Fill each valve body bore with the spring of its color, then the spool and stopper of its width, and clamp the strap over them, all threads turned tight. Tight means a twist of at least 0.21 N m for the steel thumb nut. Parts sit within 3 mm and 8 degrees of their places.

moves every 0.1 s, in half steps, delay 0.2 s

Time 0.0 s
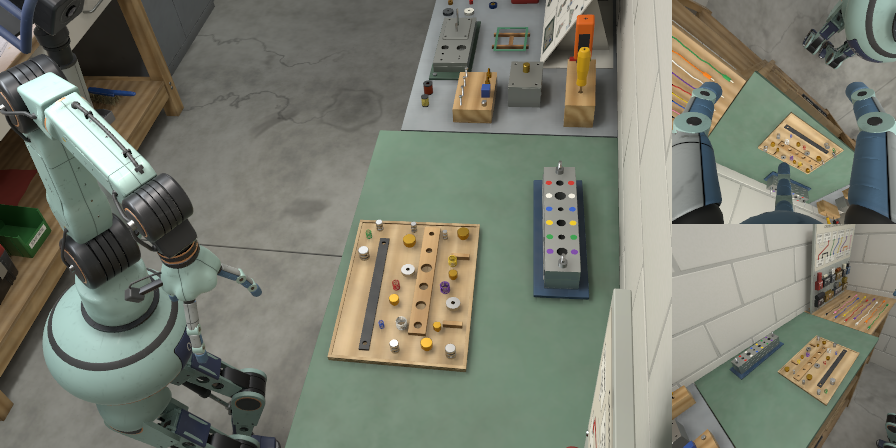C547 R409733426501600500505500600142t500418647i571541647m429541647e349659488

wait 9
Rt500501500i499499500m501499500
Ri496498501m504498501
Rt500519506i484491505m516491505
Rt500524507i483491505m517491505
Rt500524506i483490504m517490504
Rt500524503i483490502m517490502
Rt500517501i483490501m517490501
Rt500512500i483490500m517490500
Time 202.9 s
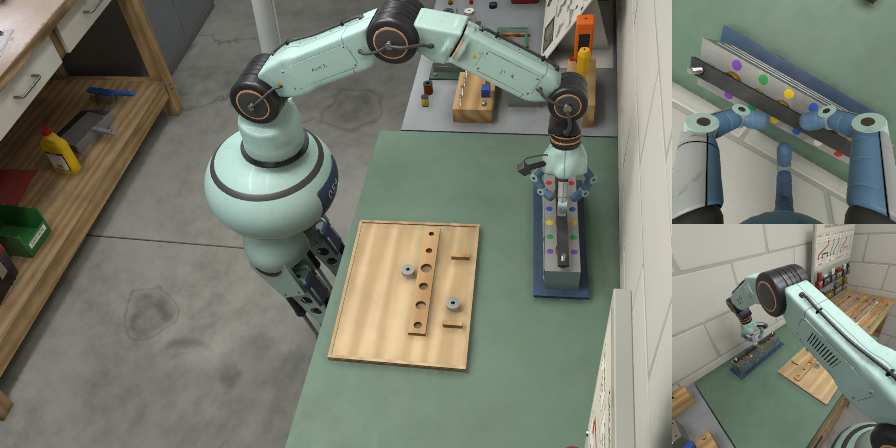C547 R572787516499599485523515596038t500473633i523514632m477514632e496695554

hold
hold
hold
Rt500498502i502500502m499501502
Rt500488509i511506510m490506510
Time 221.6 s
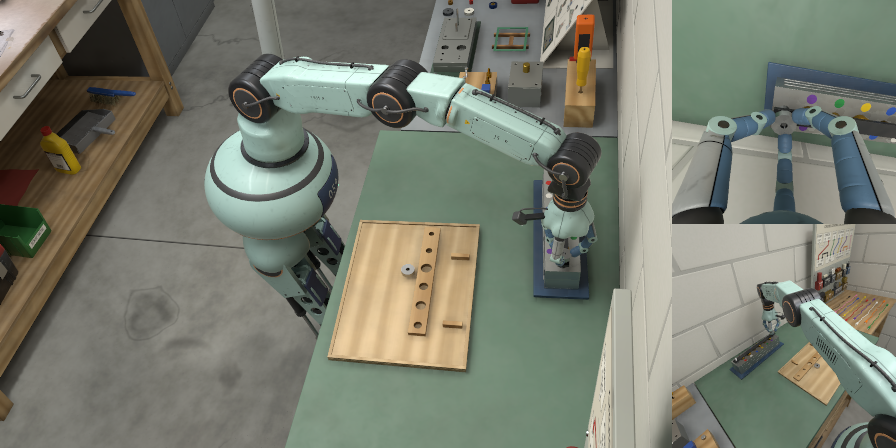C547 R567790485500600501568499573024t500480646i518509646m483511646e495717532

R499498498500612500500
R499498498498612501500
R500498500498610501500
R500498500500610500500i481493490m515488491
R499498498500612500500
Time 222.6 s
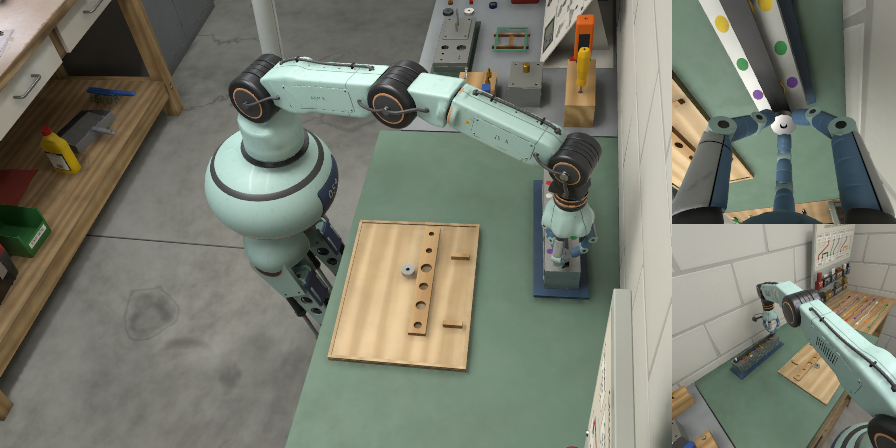C547 R567790485500600500530500404024t500480646i517509646m483510646e495718532

R498498501498614501500
R498498501498612501500i482494491m516488491
R500500500498610501500
R500498500500612500500
R500498500500612500500
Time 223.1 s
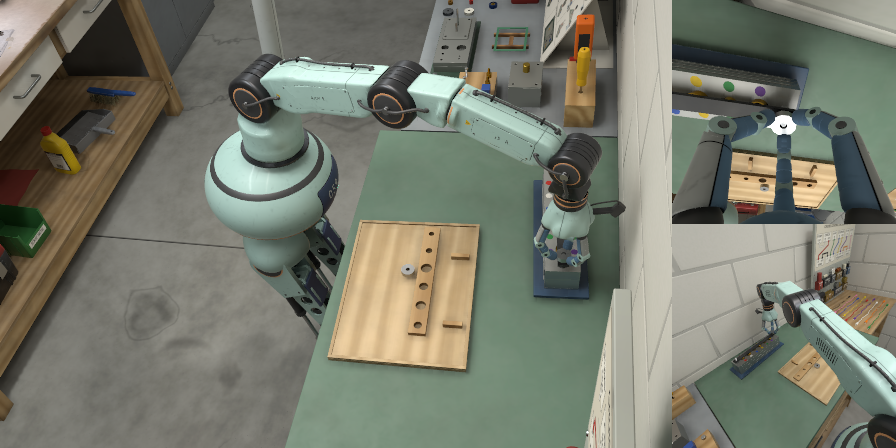C547 R567790484500600500432500427024t500480646i517510646m482510646e495718532

R498500501498612501500
R498498501498612501500
R500498500498602501500
R500498500500564500500
R500498500500526500500
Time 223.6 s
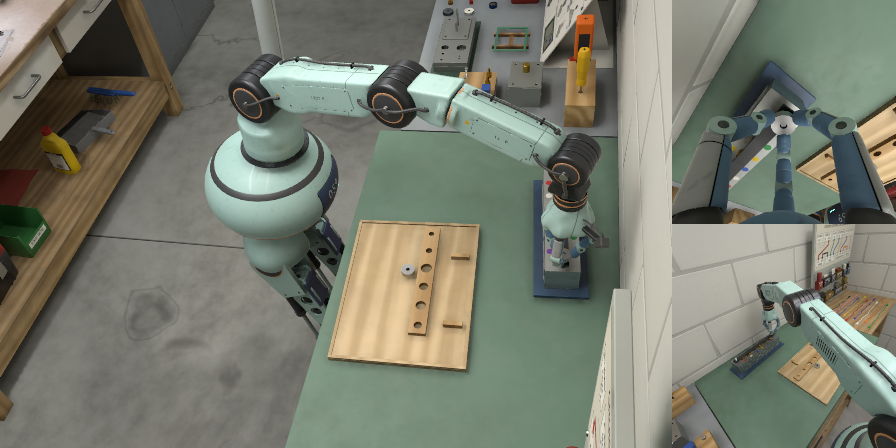C547 R566790484500600501402500521024t500480646i516510646m482510646e495718532

hold
hold
Ri483492491m517489490
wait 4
Rt500507497i491496496m509494496
R500498500500496500500t500499500i499500500m501500500
R500498500500482500500t500498500i502501500m498501500
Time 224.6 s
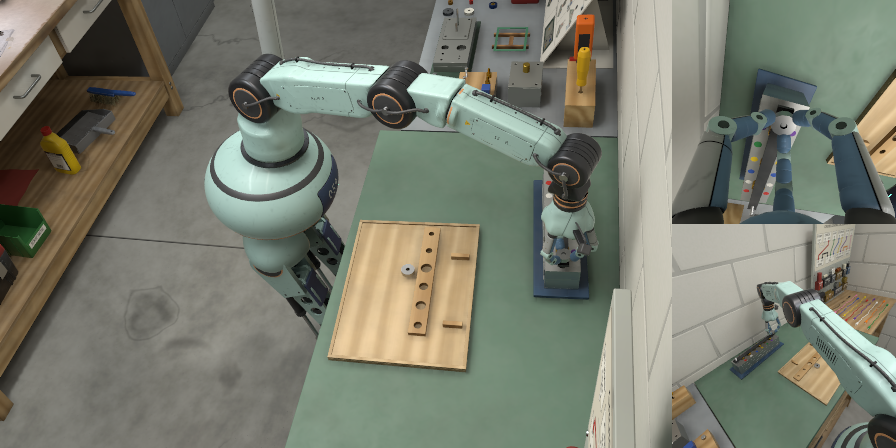C547 R566790484500600501409500540024t500480646i516510646m482510646e495718532

R500498500500462500500t500496500i503502500m497502500
R500498500500428500500
R500500500500398500500
R500502500502386499500t500499500i502501500m499501500
R500500500502382499500t500499500i502501500m499501500
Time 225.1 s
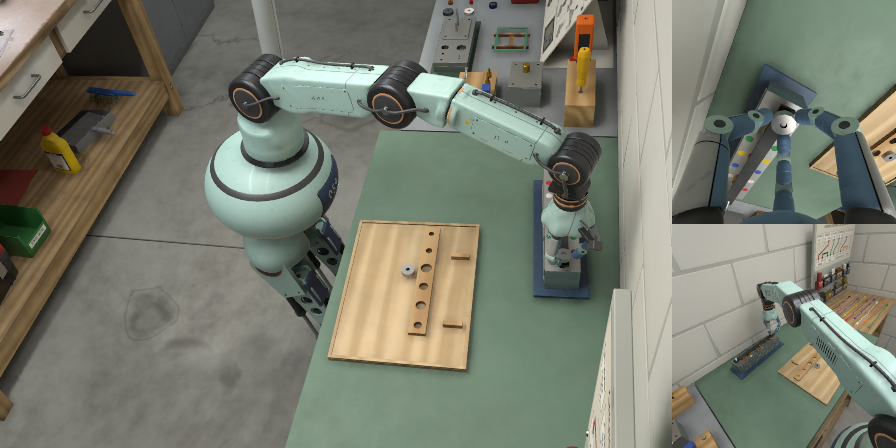C547 R567790484500600500400500501032t500476646i520512646m479512647e495718532

R500500500502382499500t500498501i502500501
R500500500500380500500m499500500
R500500500500382500500i501500500
R500500500502382499500i501500500
R500500500502382499500
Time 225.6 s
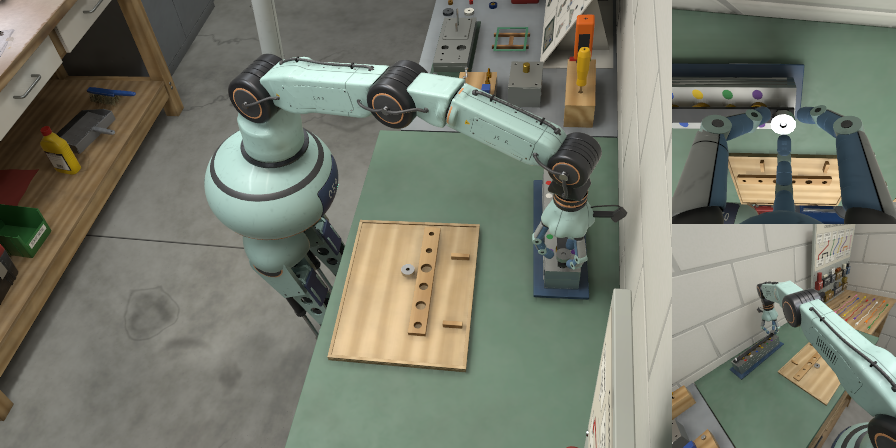C547 R567790484500600500454500411036t500474647i522513647m477513647e495717532

R500500500502382499500
R500500500500382500500
R500500500500382500500
R500498500500384500500
R500500500502380499500
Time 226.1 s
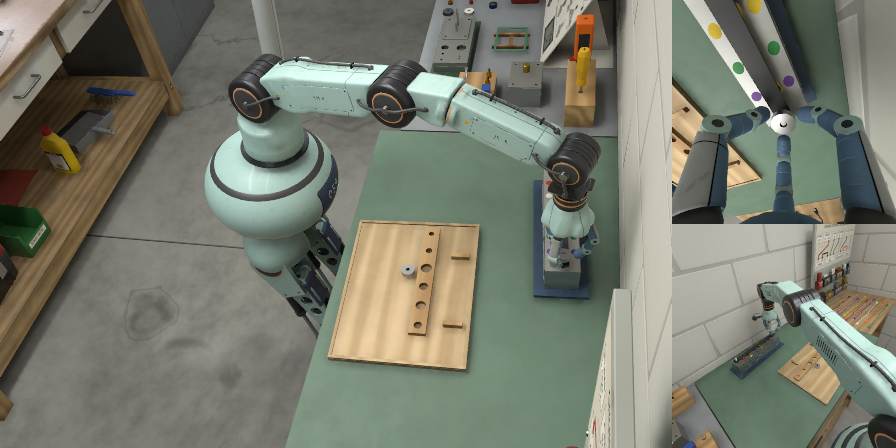C547 R567790484500600500559500419037t500473647i523513647m477513647e495717532

R500500500502382499500
R500500500500380500500
R500500500500382500500
R501500502500382500500
R500500500500384500500
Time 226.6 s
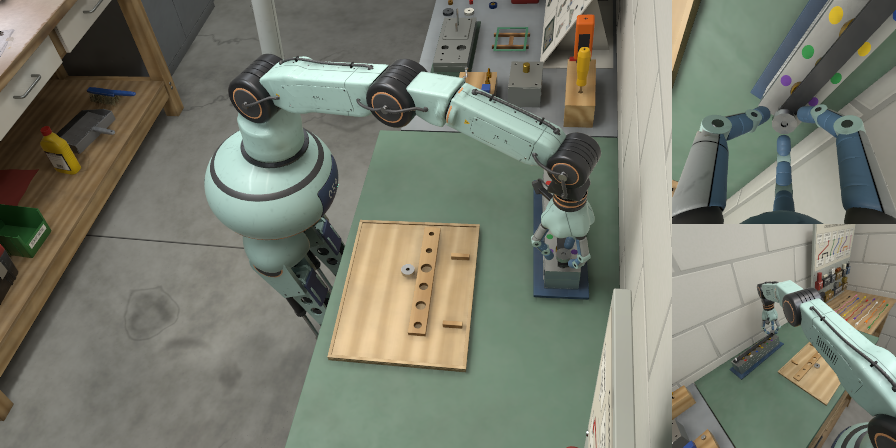C547 R567790484501600500598499518037t500473647i523513647m477513647e495717532

R500500500500382500500
R500500500500382500500
R500500500500384500500
R500500500502380499500
R500500500503380501500
